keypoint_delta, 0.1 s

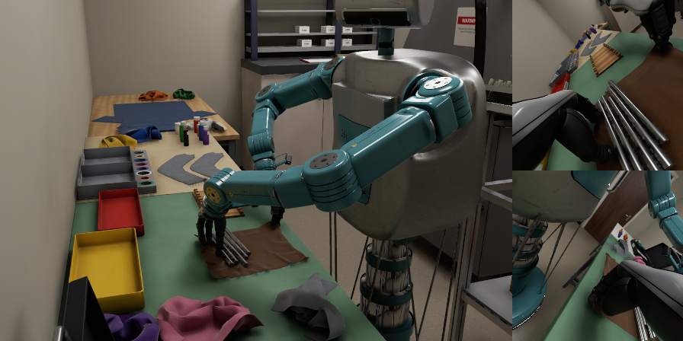R 56 568 1318, 1 100 -6, 24 -6 -97, 0, tips 11 53 119, 21 45 122, 3 58 126. L -111 569 1154, -1 100 1, 47 2 -88, 56, tips 14 -12 125, 21 -83 126, 4 -82 125. Base. Camera 589, 0 31 95, 100 0 0

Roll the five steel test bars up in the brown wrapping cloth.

R500500500t507515491i499490494m502487494 L502501502498500503503500495t501500500i500501500m500500500 B500500500
